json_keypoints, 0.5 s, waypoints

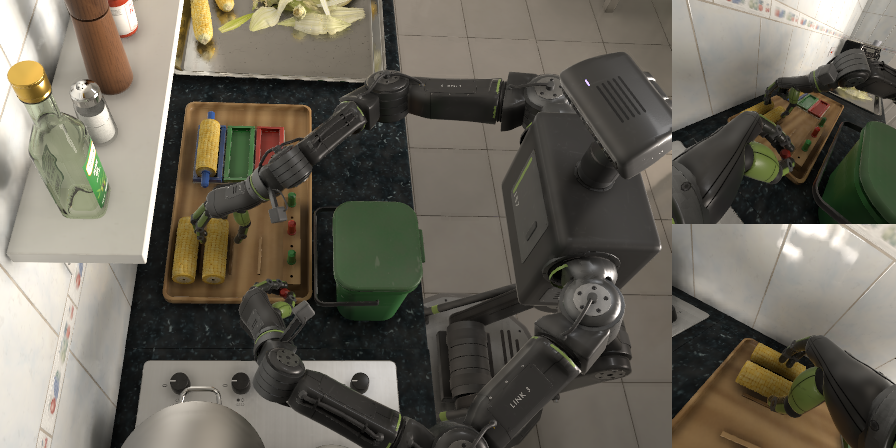R 676 -2 89, 17 21 -96, 98 3 18, 52, tips 15 13 125, 24 81 126, 6 80 125, -10 40 66, -21 39 59. L 543 140 143, -41 -64 -65, -83 56 -3, 7, tips 15 -35 124, 24 -55 125, 6 -59 125, -10 -42 56, -22 -42 51. Base. Camera 520 642 1227, -6 -51 -86, -100 -1 7
{"right": {"points": [655.9, -27.1, 204.6, 640.2, -2.6, 82.7, 711.4, -0.8, 95.3], "thumb": [14.9, 13.2, 124.7], "index": [23.7, 80.7, 125.5], "middle": [6.5, 80.2, 125.2], "ring": [-9.7, 40.3, 65.8], "little": [-21.4, 39.4, 59.5]}, "left": {"points": [592.0, 217.0, 221.3, 531.8, 148.1, 142.4, 554.5, 132.8, 143.3], "thumb": [14.9, -34.5, 123.8], "index": [23.9, -54.6, 125.2], "middle": [5.9, -59.2, 125.4], "ring": [-10.1, -42.3, 56.2], "little": [-21.9, -42.0, 50.9]}, "base": [0.0, 0.0, 0.000]}

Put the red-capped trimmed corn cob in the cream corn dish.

{"right": {"points": [660.9, -27.9, 177.3, 645.0, -3.6, 55.4, 716.1, -1.9, 67.8], "thumb": [15.0, 13.2, 124.7], "index": [23.7, 80.6, 125.5], "middle": [6.0, 80.4, 125.1], "ring": [-9.8, 40.5, 65.0], "little": [-21.3, 39.4, 59.6]}, "left": {"points": [591.8, 216.0, 222.5, 534.8, 146.2, 142.6, 551.4, 135.0, 143.1], "thumb": [15.4, -50.5, 118.1], "index": [21.8, -47.1, 122.1], "middle": [5.5, -49.1, 121.1], "ring": [-10.1, -42.9, 55.6], "little": [-21.4, -41.7, 50.9]}, "base": [0.2, 0.4, 0.000]}
